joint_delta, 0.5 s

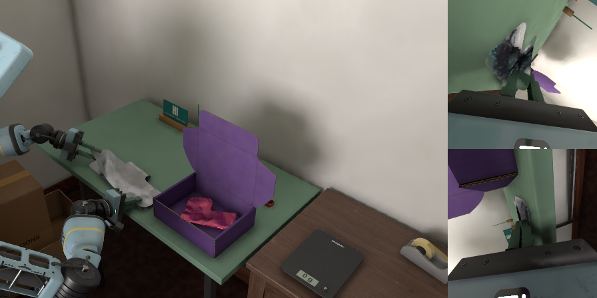R joints 82 19 -89 96 -20 -61 -2, 604 15 15, 91 28 -29, -28 -10 -96, 2. L joints 27 43 -4 114 -111 36 86, 545 282 58, 77 -54 -34, 47 12 88, 20. Torso joints 375. Base. Camera 279 -1079 1000, 42 71 -56, 87 -48 5

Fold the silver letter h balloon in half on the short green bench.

R500500499497504502499503 L438584579523755508293518 B500500500
